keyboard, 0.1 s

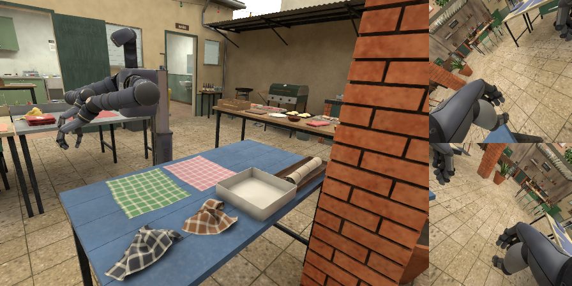R -773 355 1140, -5 100 -6, -67 -7 -74, 22, tips 15 28 124, 21 65 125, 4 66 125, -12 67 122, -28 68 109. L -637 358 931, -6 100 -3, 91 7 40, 23, tips 15 -28 125, 21 -66 125, 4 -66 125, -13 -66 121, -28 -68 109. Base. Camera 529, 1 32 95, 100 -4 0

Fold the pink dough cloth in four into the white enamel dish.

B 2 0 1.6
